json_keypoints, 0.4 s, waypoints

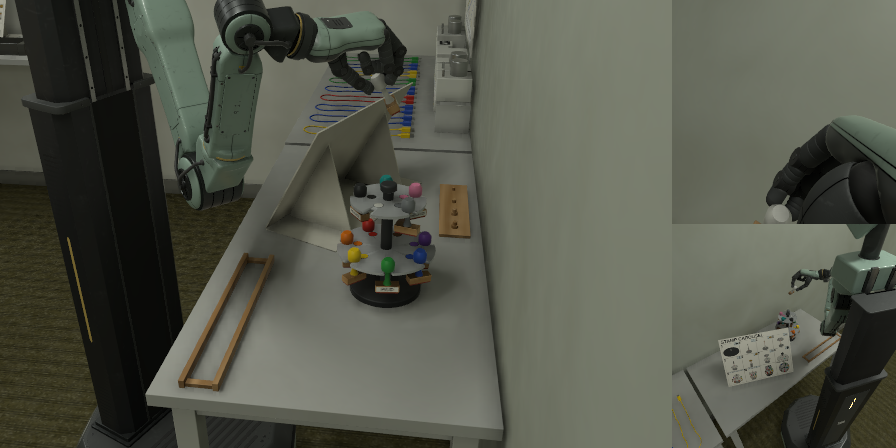R 518 56 430, 16 57 -81, 62 58 53, 17, tips 20 36 148, 31 73 150, 8 72 150, -13 51 67. Base. Camera 1007 -879 728, -46 75 -47, 86 52 0
{"arm": {"points": [499.0, -12.0, 527.1, 506.4, 45.2, 420.3, 529.1, 66.6, 439.7], "thumb": [19.7, 36.4, 148.0], "index": [30.5, 72.6, 150.1], "middle": [7.9, 71.8, 149.9], "ring": [-13.4, 51.4, 66.9]}, "base": [0.0, 0.0, 0.000]}

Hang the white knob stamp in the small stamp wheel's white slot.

{"arm": {"points": [512.0, -34.4, 456.0, 522.2, 4.0, 342.2, 541.4, 12.1, 348.8], "thumb": [18.8, 44.5, 146.0], "index": [29.5, 66.7, 148.1], "middle": [7.8, 67.7, 148.2], "ring": [-13.4, 51.5, 66.8]}, "base": [0.1, 0.0, 0.000]}
